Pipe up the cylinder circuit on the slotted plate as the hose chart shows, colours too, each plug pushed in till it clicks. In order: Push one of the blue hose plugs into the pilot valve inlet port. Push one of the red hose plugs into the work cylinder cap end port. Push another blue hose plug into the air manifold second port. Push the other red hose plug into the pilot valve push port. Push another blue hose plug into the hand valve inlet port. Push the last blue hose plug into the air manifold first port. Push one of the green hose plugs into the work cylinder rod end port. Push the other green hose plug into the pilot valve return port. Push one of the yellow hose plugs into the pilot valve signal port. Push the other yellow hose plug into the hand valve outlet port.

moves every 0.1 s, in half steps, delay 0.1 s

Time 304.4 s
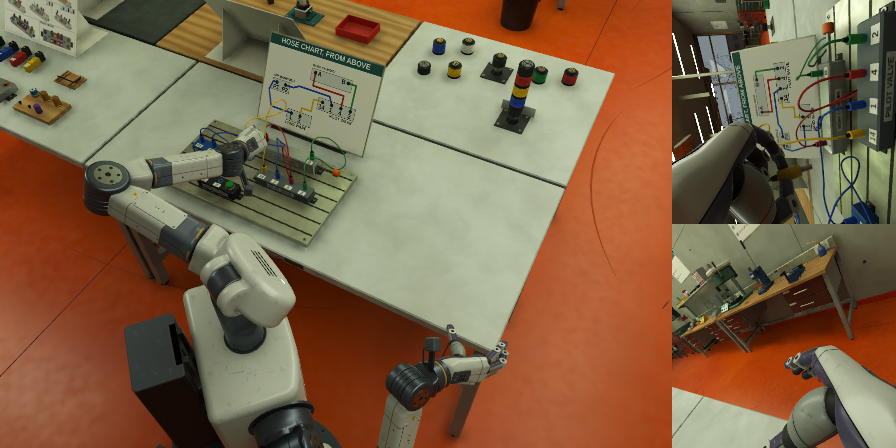C552 R567794397531538587593506464096t515488623i521606624m504606625r487607622l472604602e510847327 L418802560455554571416502446002t519466606i520443608m507455563r490456556l478458551e361744464

L427528509508502508500e483510467
L438526509503500503500e515450491
L439538507e524440504
L439560507e505494504
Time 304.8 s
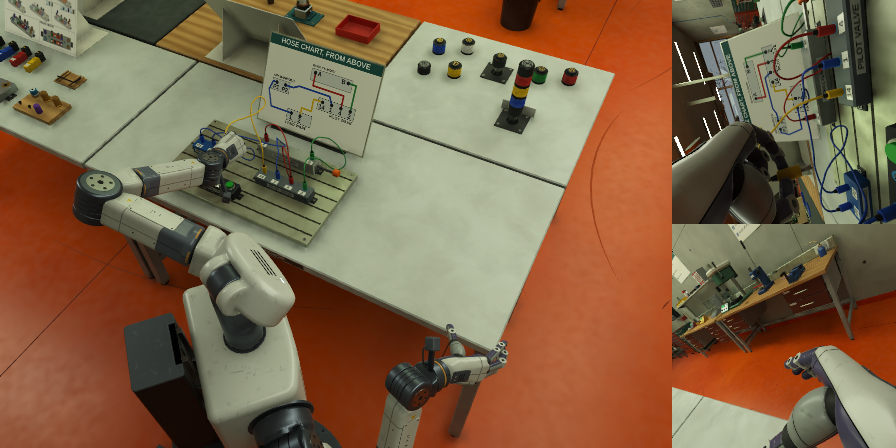C552 R567794397531538587593506464096t515488623i521606624m504606625r487607622l472604602e510847327 L404808562454550573415500447002t519466606i520443608m507455563r490456556l478458551e361739460

L446578506e476556495
L461582506e471576497
L480572502e482568506
L495556502e489550506
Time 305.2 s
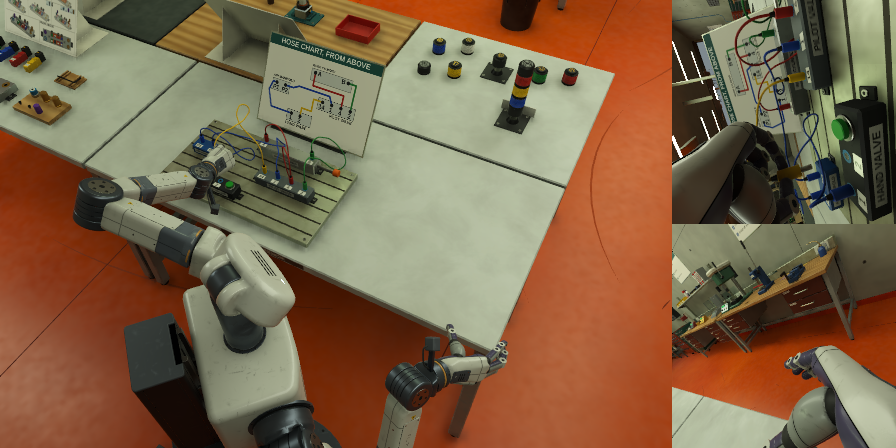C552 R566794397531538587593505464096t515488623i521606624m504606625r487607622l472604602e510847327 L395823563454550573415500447002t519466606i520443608m507455563r490456556l478458551e357751460

L500534500i500509494e494532504
L500516500e498514504
Le498502499
hold
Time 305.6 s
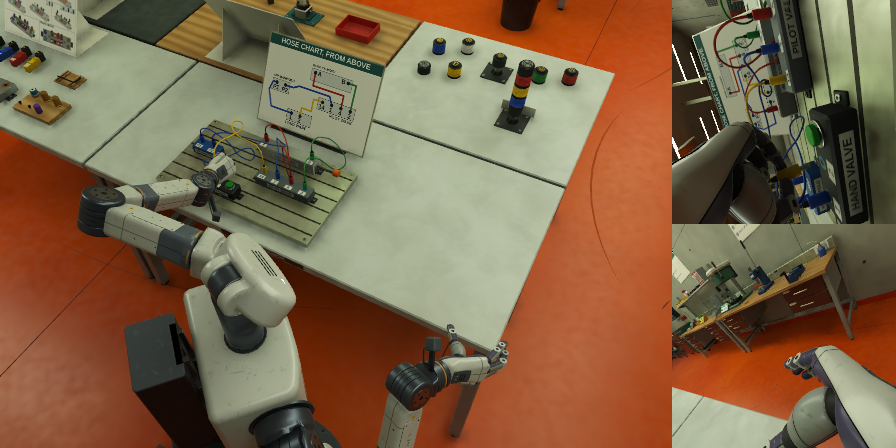C552 R567794397531538587593506464096t515488623i521606624m504606625r487607622l472604602e510847327 L395828563454550573415500447002t519466606i518443608m507455563r490456556l478458551e356756461

hold
hold
hold
hold
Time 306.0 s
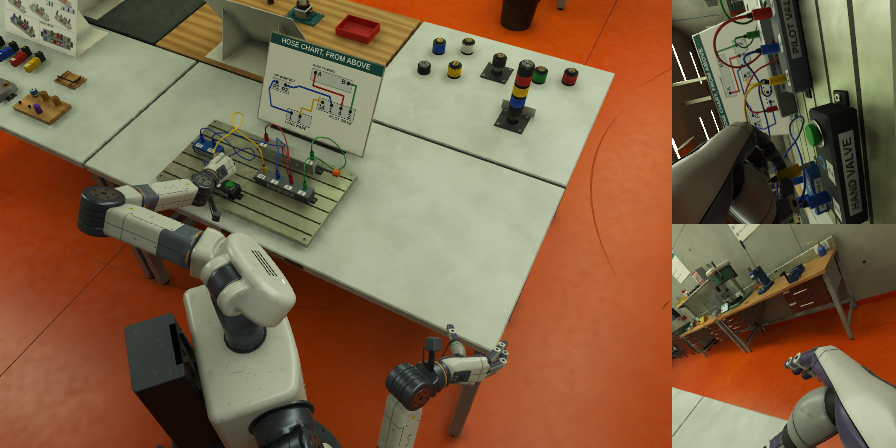C552 R567794397531538587593506464096t515488623i521606624m504606625r487607622l472604602e510847327 L395828563454550573415500447002t519466606i518443608m507455563r490456556l478458551e356756461

hold
hold
hold
hold
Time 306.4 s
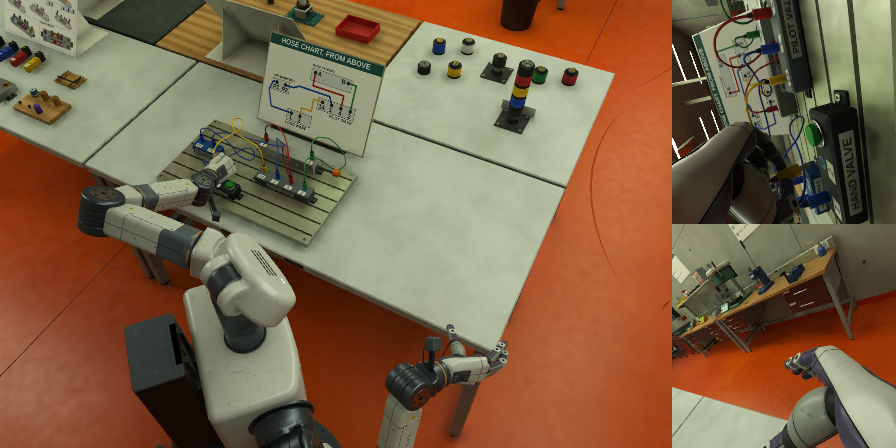C552 R567794397531538587593506464096t515488623i521606624m504606625r487607622l472604602e510847327 L395828563454550573415500447002t519466606i518443608m507455563r490456556l478458551e356756461

L499506497505500504500e498510499
L500512496510500506500e497518501
L500514494513500510500e498522504
L502512496511500509500e500516506
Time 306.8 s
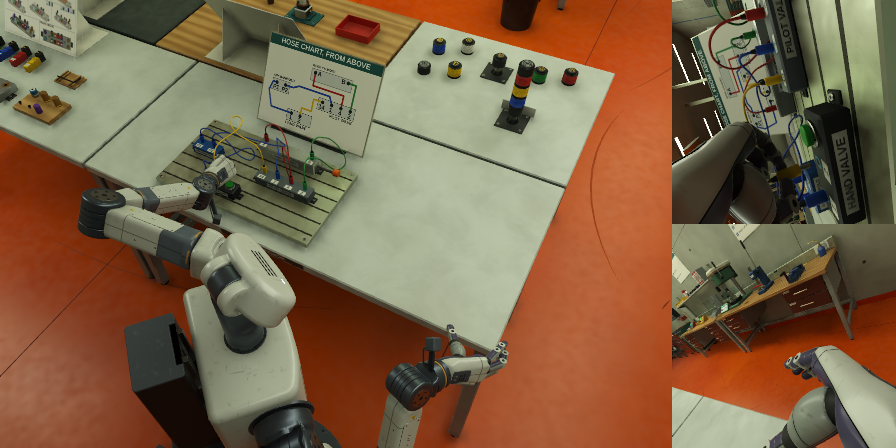C552 R567794397531538587593506464096t515488623i521606624m504606625r487607622l472604602e510847327 L395829563452544576416500447002t519466606i518443608m507455563r490456556l478458551e356758461

L502510496e501508507
L501510498e504498510
L500510500e504492510
L500512500e504494510
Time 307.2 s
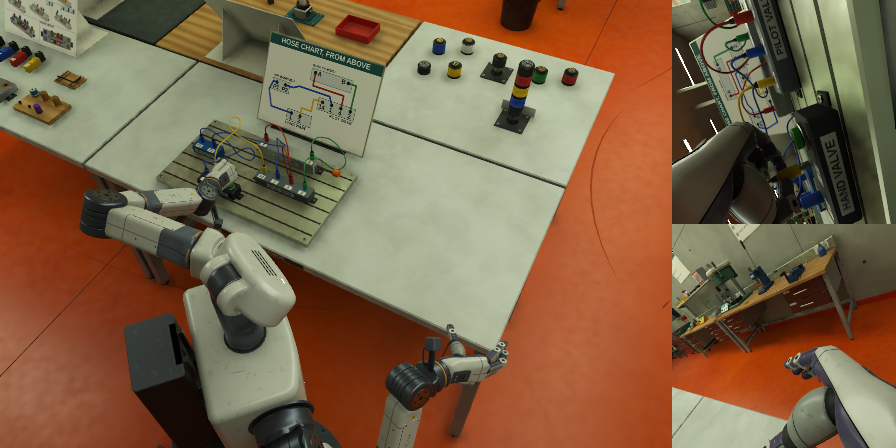C552 R567794397531538587593506464096t515488623i521606624m504606625r487607622l472604602e510847327 L395831562451541577415499447002t519466606i518443608m507455563r490456556l478458551e357759463

L500512500e507496514
L500512500e507494514
Lt501490495i502511494e506496511
L497508501500500500500t502488495i503512493
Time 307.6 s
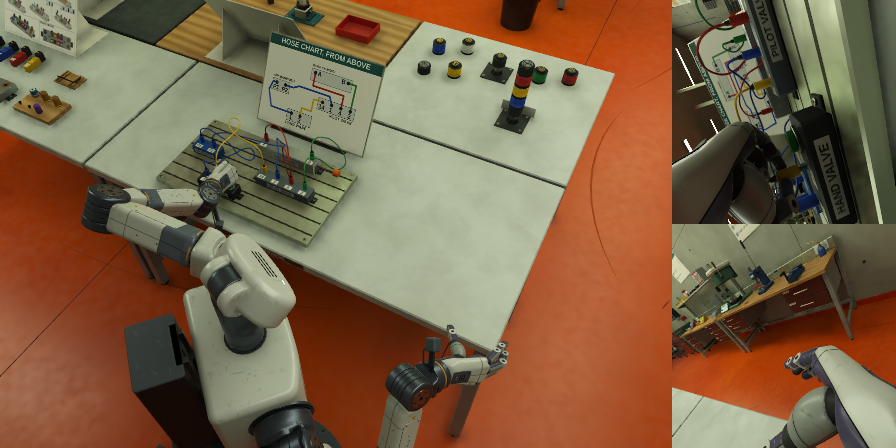C552 R567794396531538587593506464096t515488623i521606624m504606625r487607622l472604602e510847327 L396832562451541577415499447002t518466606i518443608m507455563r490456556l478458551e358757465

L497506501t502486494i503514492
Lt503484492i504515490
Lt503483491i504517489
L497506501t504476484i506523482
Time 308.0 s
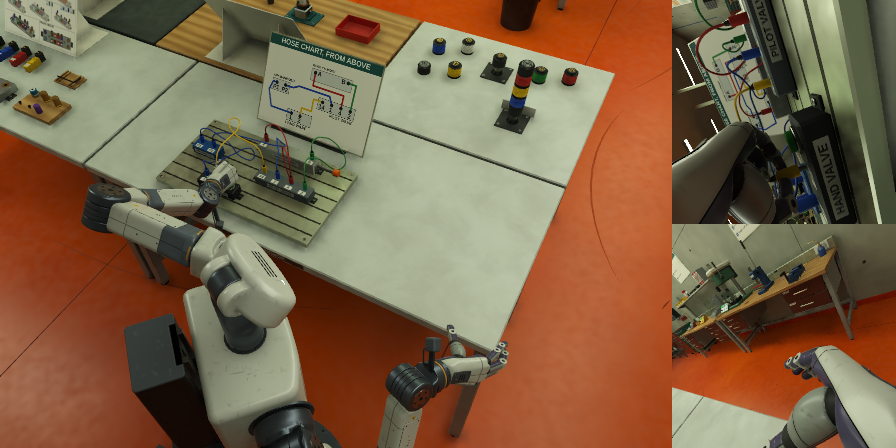C552 R567794397531538587593506464096t515488623i521606624m504606625r487607622l472604602e510847327 L396832562451541577415500447001t518465606i519443607m507455563r490456556l478458551e358758465

L497508503t504474482i506525480e502496505
L495510502499500497500t505473482e505496509
L495514502499500493500e502498505
L496520500497500490500e498506499
L496522500497500490500e499510502
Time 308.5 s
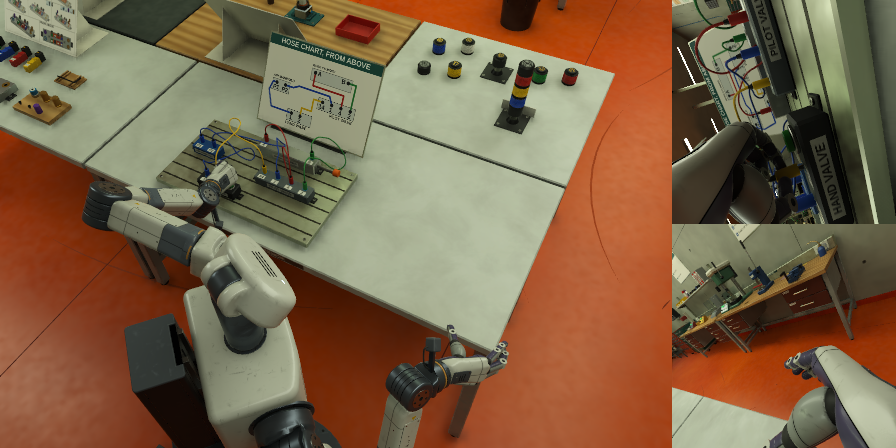C552 R567794397531538587593506464096t515488623i521606624m504606625r487607622l472604602e510847327 L395833563452542577415502447000t518464605i519443607m507455563r490456556l478458551e358757466

L494526500497500490500e499512502
L493530501496500490500e500514504
L493534501496500490500t505474481e497514501
L493528501497500492500e500510504
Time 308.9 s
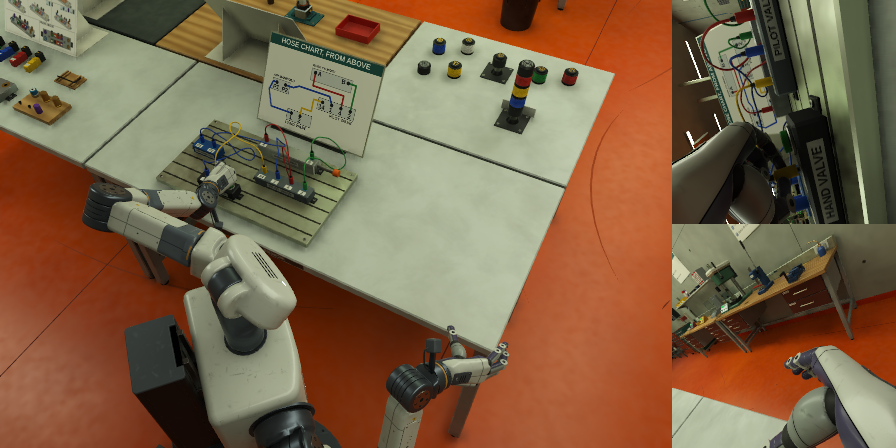C552 R567794396531538587593506464096t515488623i521606624m504606625r487607622l472604602e510847327 L395836563455546577416508446000t516464605i518443607m507455563r490456556l478458551e358758466

L491526501498500495500e503504508
Lt507476484e506498511
L497514501495500502500
L504498502492500508500
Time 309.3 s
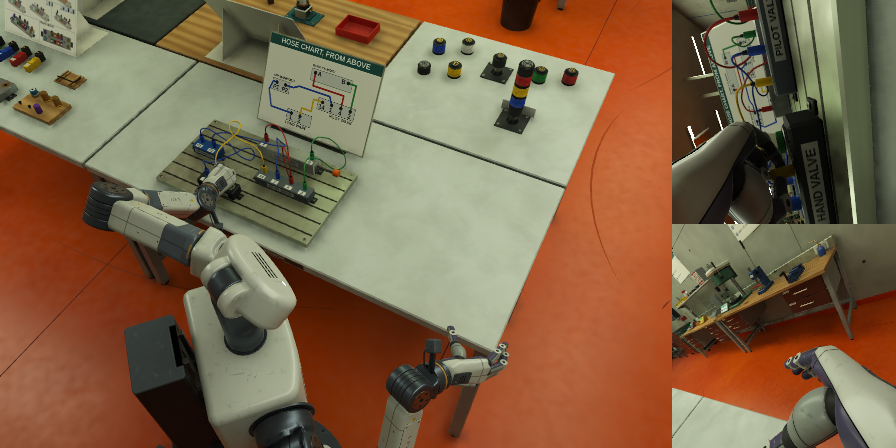C552 R567794396531538587593506464096t515488623i521606624m504606625r487607622l472604602e510847327 L395836562457548577416511446000t513462603i518441607m507455563r490456556l478458551e359756467

L508492501492502510500
L508492501
hold
Lt506475482
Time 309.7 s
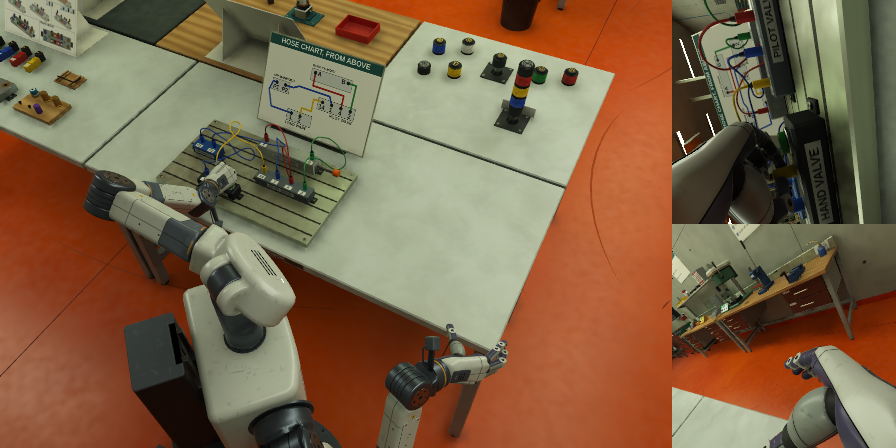C552 R566794397531538587593505464096t515488623i521606624m504606625r487607622l472604602e510847327 L395836562455549575416505446000t515463605i519442608m507455563r490456556l478458551e361752469

hold
L501498498
hold
hold
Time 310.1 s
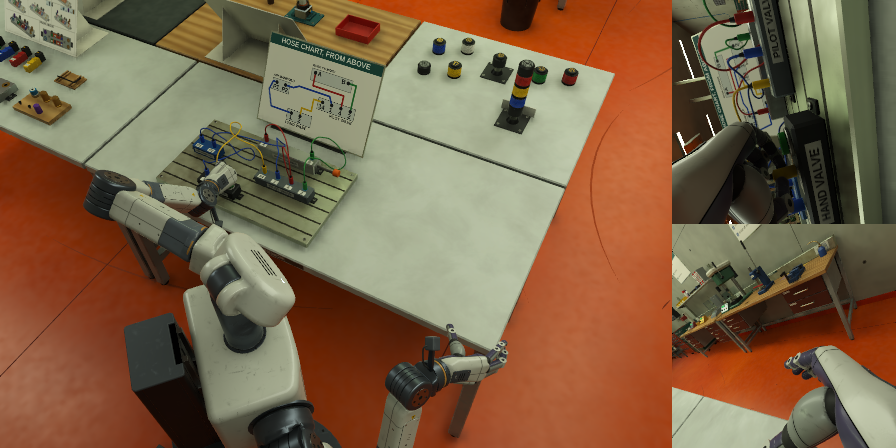C552 R567794397531538587593505464096t515488623i521606624m504606625r487607622l472604602e510847327 L395836562455549575416505447000t515463605i519442608m507455563r490456556l478458551e361752469

L503498499
L500500500
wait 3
L501498498t506476483i506526481
L503498499t503488493i503514493
L504496500t500501500i500501500
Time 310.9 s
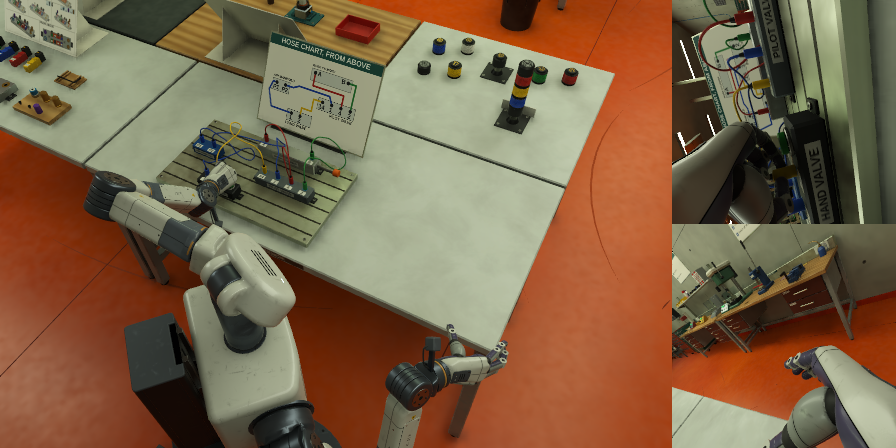C552 R567794397531538587593505464096t515488623i521606624m504606625r487607622l472604602e510847327 L395836562455549575415505447000t514463605i518442608m507455563r490456556l478458551e361752469

Lt500502500i500498500
L502496501t500504500i500496499
Lt500511500i499489499m500501503r500502502l500501502
Lt499518500i498482499m500501506r500501504l500501503
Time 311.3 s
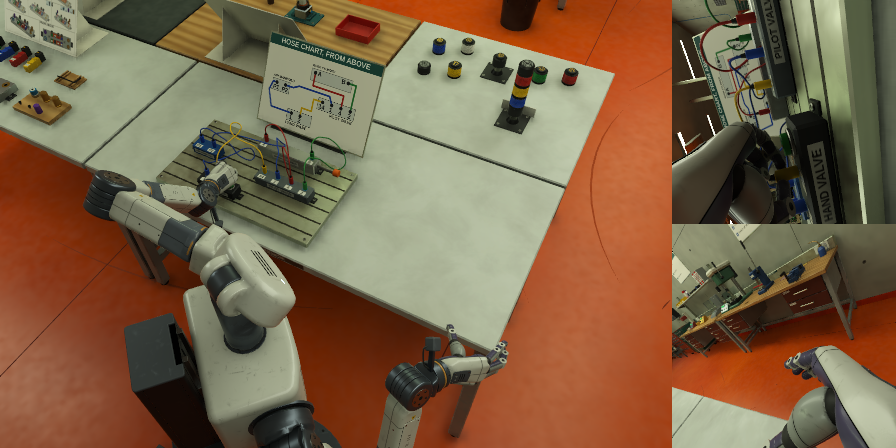C552 R567794397531538587593506464096t515488623i521606624m504606625r487607622l472604602e510847327 L396835562455549575415505447008t514469605i518436608m507455563r490457556l478458551e361751469

Lt500515501i499486500r500502507l501502506
Lt501508501i499493500m500500506l500501504
Lt502502501i500499500m499500506r500500504l500500503
L500500500r500500502l500500502
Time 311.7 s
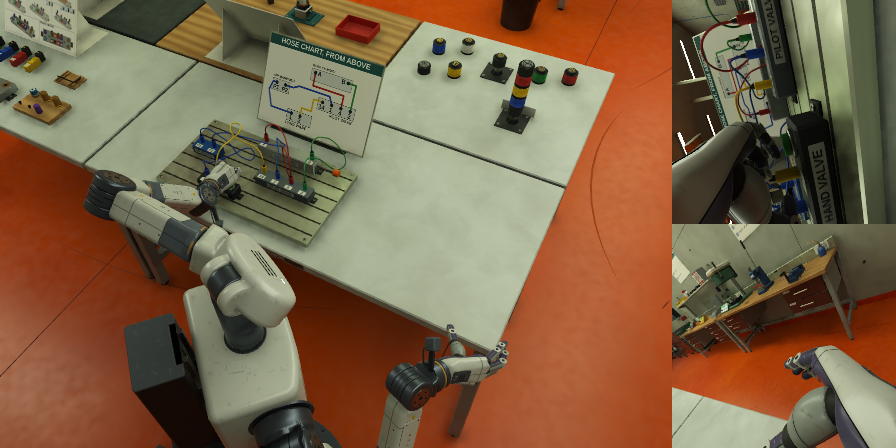C552 R567794397531538587593506464096t515488623i521606624m504606625r487607622l472604602e510847327 L396835562455549575415505447028t515483607i516423608m507456571r490459563l478460556e361751469

Lr500500502
L500498500m500500501
L502486494r500501501l501500501
L508466486r500501501
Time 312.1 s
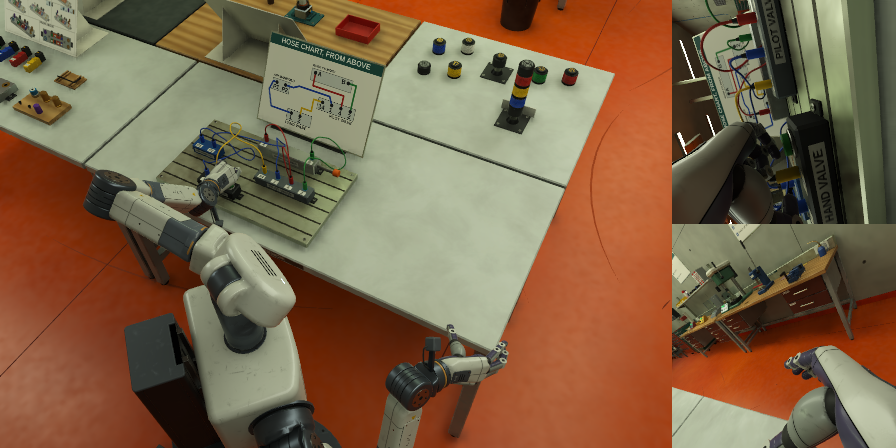C552 R567794397531538587593506464096t515488623i521606624m504606625r487607622l472604602e510847327 L396834562455549575415505447028t516483607i516423608m506456574r490459565l478460558e361751469

L511440474r500501501
L508418464l500501501e512422461
L504418465e520414463
L499434471e538408481
